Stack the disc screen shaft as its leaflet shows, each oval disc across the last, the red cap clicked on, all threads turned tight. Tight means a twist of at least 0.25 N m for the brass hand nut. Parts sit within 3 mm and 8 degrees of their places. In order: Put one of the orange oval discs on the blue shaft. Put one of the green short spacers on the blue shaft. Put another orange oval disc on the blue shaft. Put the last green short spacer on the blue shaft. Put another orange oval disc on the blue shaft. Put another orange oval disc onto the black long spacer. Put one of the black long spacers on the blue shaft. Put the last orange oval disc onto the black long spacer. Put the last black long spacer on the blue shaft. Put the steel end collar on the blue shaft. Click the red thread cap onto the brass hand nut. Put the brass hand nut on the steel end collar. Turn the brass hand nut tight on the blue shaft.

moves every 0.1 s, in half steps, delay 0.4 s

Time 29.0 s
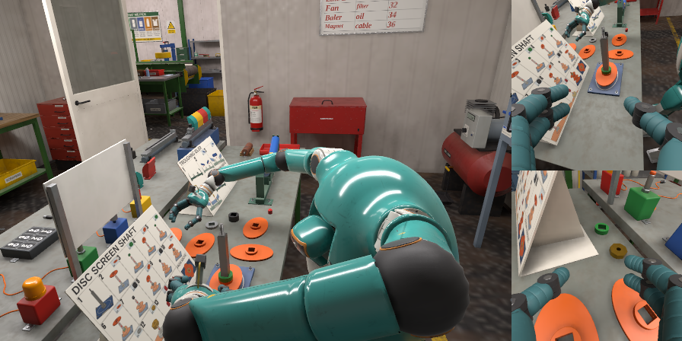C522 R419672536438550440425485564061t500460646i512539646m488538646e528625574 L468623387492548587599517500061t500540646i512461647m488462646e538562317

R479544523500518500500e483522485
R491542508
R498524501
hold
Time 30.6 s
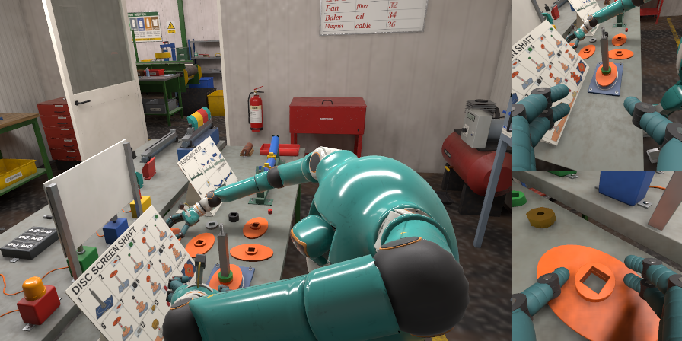C522 R403696551420550466454486588061t500460646i512539646m488538646e519640564 L468623387492548587599517500061t500540646i512461647m488462646e538562317

Rt500501500m500491500
Rt500512500m500489500
Rt500516500m500489500
Rm500490500
Rt500510499m500490500
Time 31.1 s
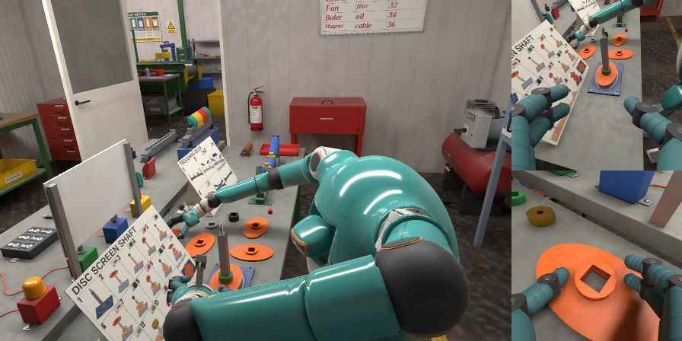C522 R403696551420550466454486588060t500461645i512539646m488537646e519640563 L469623387492548587599517500061t500540646i512461647m488462646e538562317

Rt500509499m500490500
Rt500511498m500489499
Rt500512498
hold
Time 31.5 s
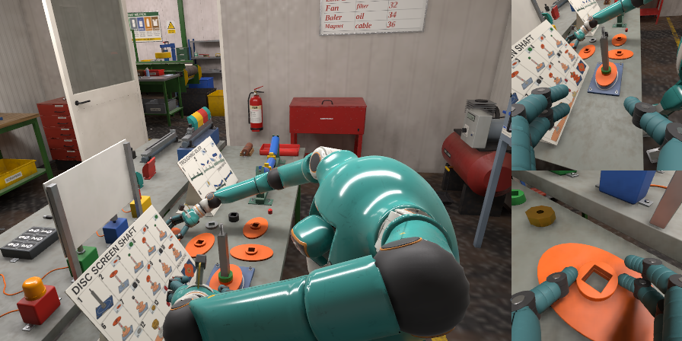C522 R403696551420550466454485587047t500470646i512539646m488531647e519640563 L469623387492548587599517500061t500540646i512461647m488462646e538562317

Rt500510498
Rm500487498
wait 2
R502486501
R504464499
R506440493500496500500
R515432483500490500500
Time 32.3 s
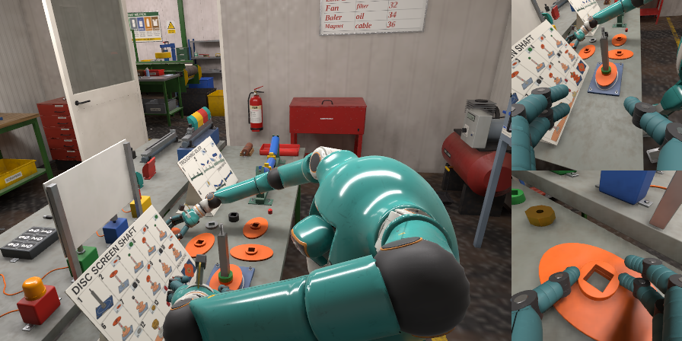C522 R403696551420550467454484587046t500472647i512539646m488532648e519640563 L469623387492548587599517500061t500540646i512461647m488462646e538562317

R527422470500480500500e519442535
R539414459500472500500
R547412451500464500500
R548410447500460500500
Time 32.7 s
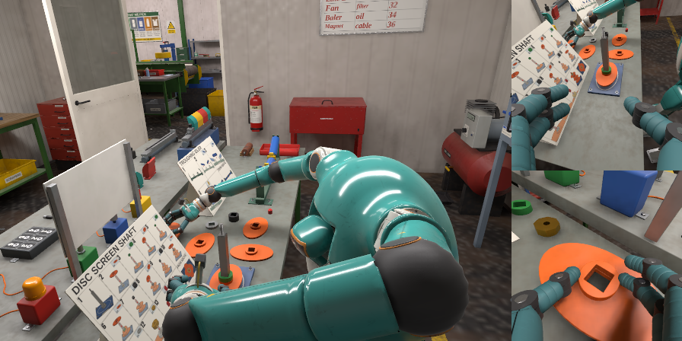C522 R405685549421550464451485586045t500473647i512539646m488532648e521632569 L468623387492548587599517500061t500540646i512461647m488462646e538562317

R551414446498458499500
R549414445498456499500
R549414443499452502500e495462505
R549416443499452502500e487464501
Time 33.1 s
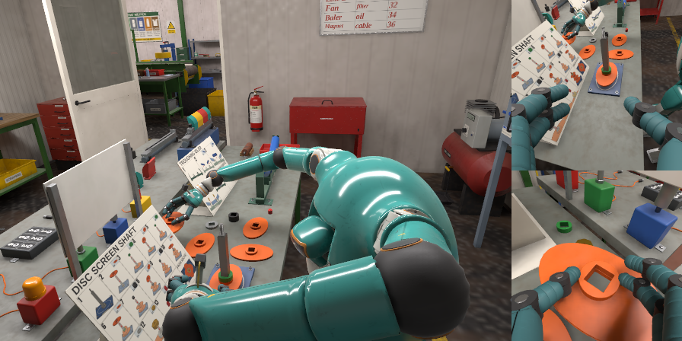C522 R414666539432550446432485571045t500473647i512539646m488532648e526620576 L468623387491548587599517500061t500540646i512461647m488462646e538562317

R549416443498452499500
R552422442498452499500
R555430437500452500500
R558436433500454500500
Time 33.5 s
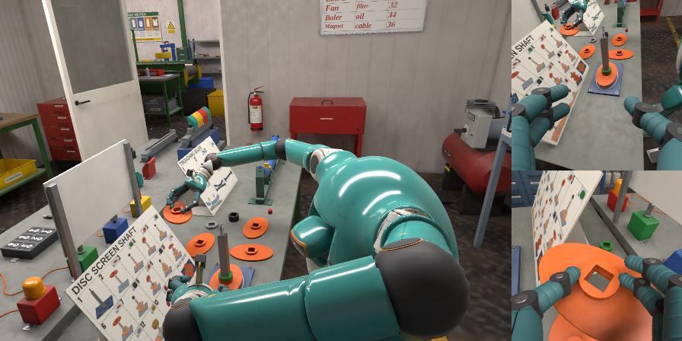C522 R426648526454550426412485545045t500473647i512539646m488532648e526612577 L468623387492548587599517500061t500540646i512461647m488462646e538562317

R559448431500456500500
R561460430498458499500
R562474428498460499500
R562484428500464500500e477504487
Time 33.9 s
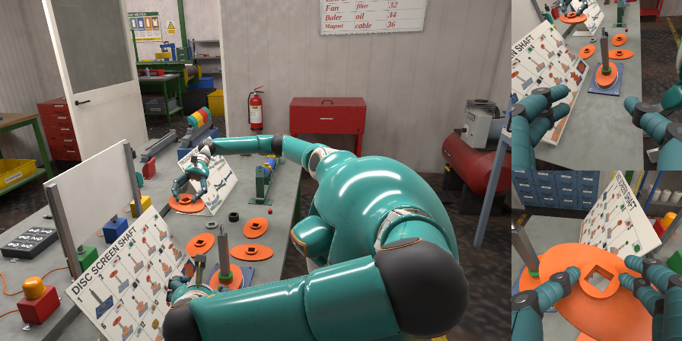C522 R438632512483550415402486512045t500473647i512539646m488532648e521608575 L468623387492548587599517500061t500540646i512461647m488462646e538562317

R566494423500466500500e477508487
R568500422500468500500e477516485
R561506430498472499500e477518485
R549504443498478501500
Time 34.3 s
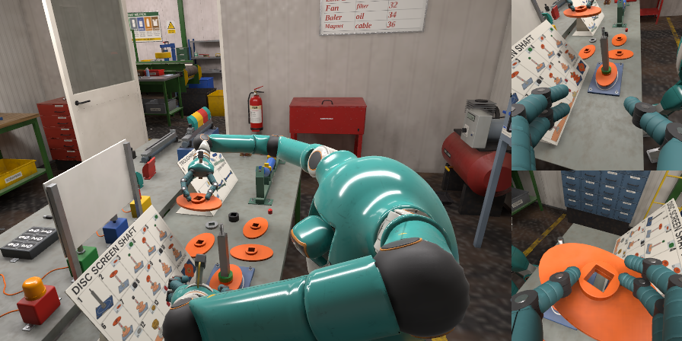C522 R452626496509550414403486482045t500473647i512539646m488532648e516609573 L468623387492548587599517500061t500540646i512461647m488462646e538562317

R529514465500488500500
R513518483500494500500
R506514493
hold
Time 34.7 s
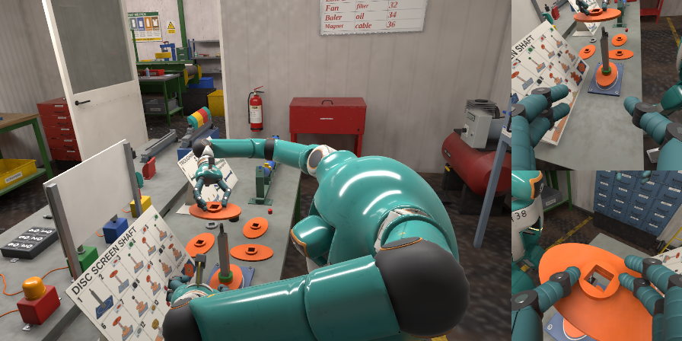C522 R466626481526549417409485462045t500473647i512539646m488532648e511612570 L468623387492548587599517500061t500540646i512461647m488462646e538562317

hold
hold
R500502492
R503506482
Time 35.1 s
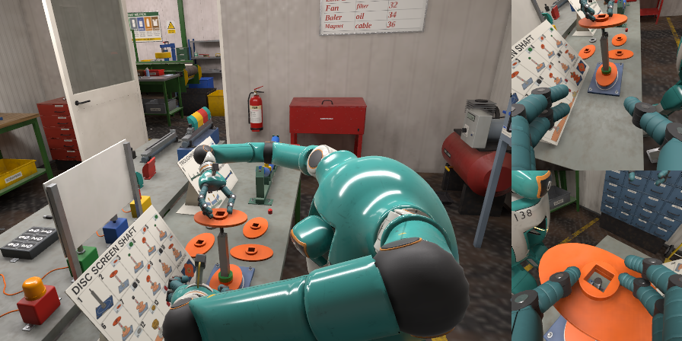C522 R468629478529549418410485460045t500473647i512539646m488532648e511614569 L468623387492548587599517500061t500540646i512461647m488462646e538562317

R502520484
R500532494
R500538500
R499538502500502500500
R500532500
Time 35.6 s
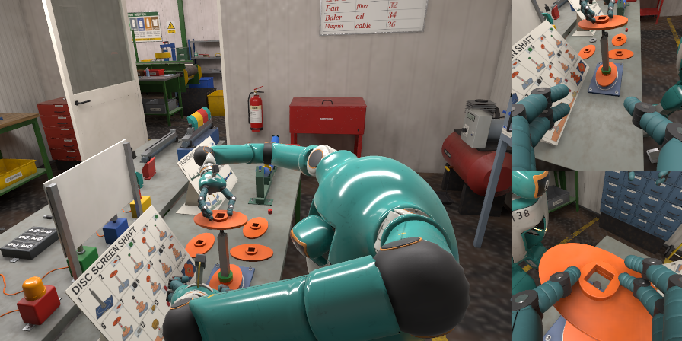C522 R469631475529549418410485460045t500473647i512539646m488532648e510616568 L468623387492548587599517500061t500540646i512461647m488462646e538562317

R500526500
R500524500
R500526500
R500536500
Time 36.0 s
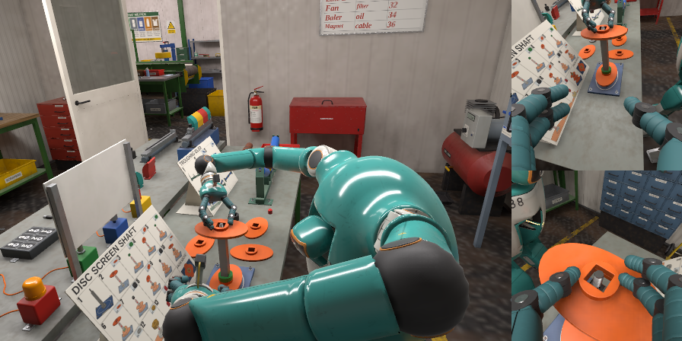C522 R469639475528549417409486460045t500473647i512539646m488532648e511619568 L468623387492548587599517500061t500540646i512461647m488462646e538562317

R498548499
R498556499
R498562501499502502500e507524496
R498566501e507524496
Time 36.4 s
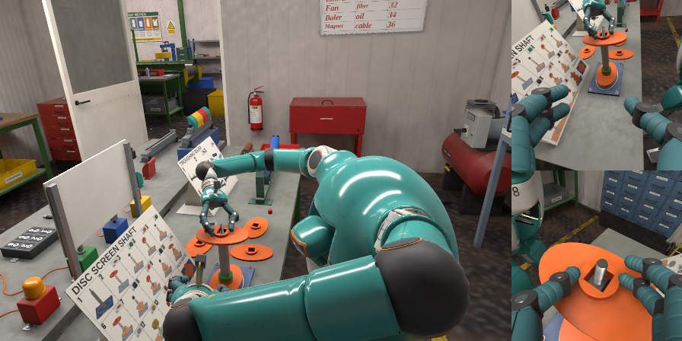C522 R469645475528549418409486460045t500473647i512539646m488532648e512623568 L468623387492548587599517500061t500540646i512461647m488462646e538562317

R498566501e507528491
R498566501e505532489
R496564501m500488498e505530489
R496562499e503528488
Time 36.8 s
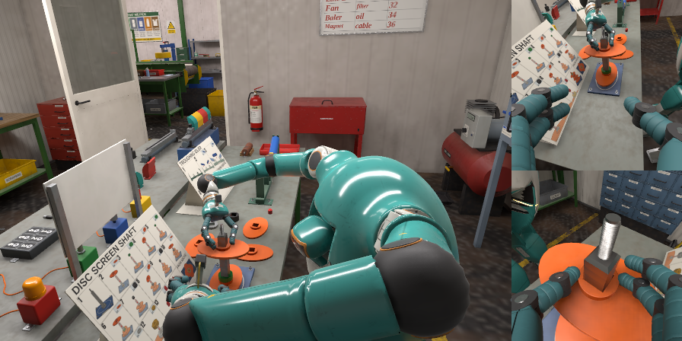C522 R469659475528549417409485461045t500472647i512539646m488531648e514628567 L468623387492548587599517500061t500540646i512461647m488462646e538562317

R496550501m500489499e505524491
R498540501499502502500e504518493
R498528499
R496512499
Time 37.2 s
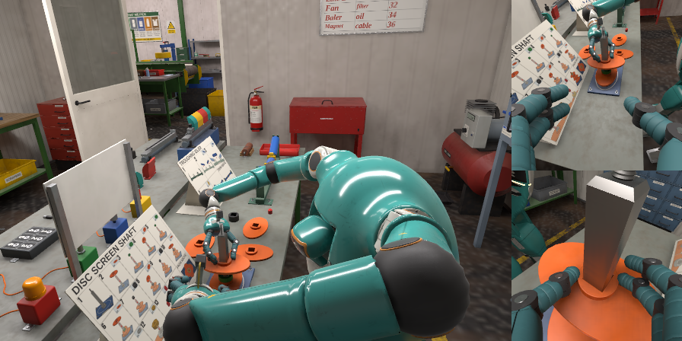C522 R469673475528549417409485461046t500472647i512539646m488531649e515635564 L468623387492548587599517500061t500540646i512461647m488462646e538562317

R498504501500500500500
hold
hold
Rt500508498m500492499
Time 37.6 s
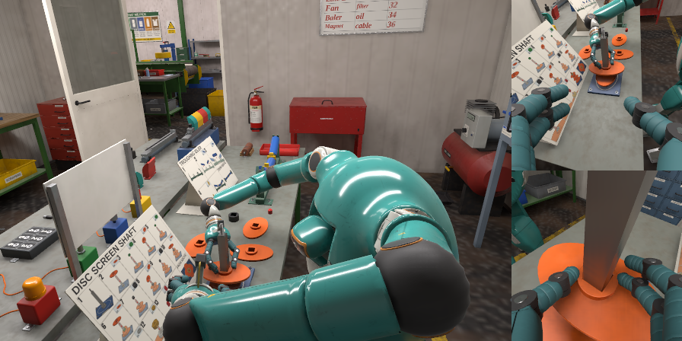C522 R469679475527549417409484461046t500472647i512539646m488531649e515638563 L468623387492548587599517500061t500540646i512461647m488462646e538562317

R496498501t500503500m500497500
R495498503t500499500i500501500m500501500
R494496507t500498500i500503500m500502500
R493492519t500497499i500504500m500504499
R489486532t500497499i500505500m500505499
R486482542t500489499i500509500m500510498
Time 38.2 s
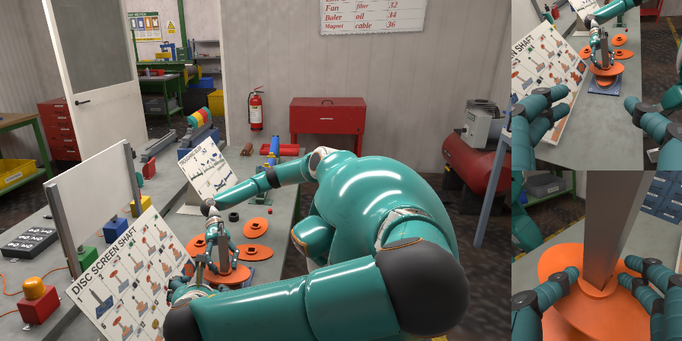C522 R469680476527548417409485461047t500470647i512539646m488531650e515638563 L468623387492548587599517500061t500540646i512461647m488462646e538562317

R484478548500502500500t500491499i500505500m500507498
R480466548500510500500t500494499i500501500m500503498
R475456545501520498500i500496500
R468440532501532498500t500501500i500494500
